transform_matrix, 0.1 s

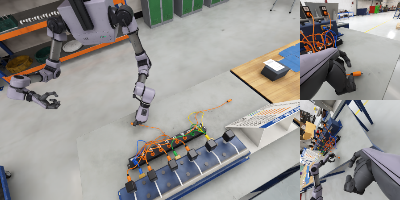R 455 -200 273, -48 86 -18, 67 23 -71, 12, tips 16 27 108, 23 65 109, 5 43 74, -11 40 66, -27 38 59. L 501 227 41, -5 -50 -86, -100 2 4, 13, tips 16 -27 108, 23 -66 109, 5 -43 75, -11 -40 66, -27 -38 59. Base. Camera 977 458 893, -60 -13 -79, -3 99 -13
right matrix: 0.564 0.669 -0.483 0.455 0.459 0.233 0.858 -0.200 0.687 -0.705 -0.176 0.273; gripper: 0.012; thumb: 0.016 0.027 0.108; index: 0.023 0.065 0.109; middle: 0.005 0.043 0.074; ring: -0.011 0.040 0.066; little: -0.027 0.038 0.059
left matrix: 0.003 -0.999 -0.050 0.501 -0.863 0.023 -0.505 0.227 0.505 0.044 -0.862 0.041; gripper: 0.013; thumb: 0.016 -0.027 0.108; index: 0.023 -0.066 0.109; middle: 0.005 -0.043 0.075; ring: -0.011 -0.040 0.066; little: -0.027 -0.038 0.059
base: 0.000 0.000 0.000

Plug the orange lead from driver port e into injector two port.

right matrix: 0.564 0.668 -0.485 0.455 0.459 0.235 0.857 -0.200 0.687 -0.706 -0.174 0.273; thumb: 0.015 0.027 0.108; ring: -0.011 0.040 0.067; little: -0.027 0.038 0.060
left matrix: 0.041 -0.997 -0.064 0.499 -0.856 -0.002 -0.516 0.227 0.515 0.076 -0.854 0.036; gripper: 0.012; index: 0.022 -0.066 0.109; ring: -0.012 -0.040 0.067
